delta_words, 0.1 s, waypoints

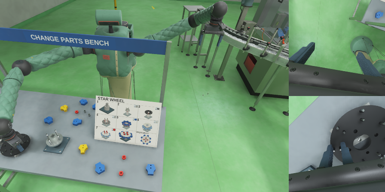R -735 934 556, 0 100 1, -87 0 50, 21. L 442 456 1062, 0 100 0, -100 0 5, 110. Base. Camera 970, 2 66 75, 100 -3 0

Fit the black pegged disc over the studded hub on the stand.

R right 0 cw 1 close 21 L right 0 tipaway 0 B500501500
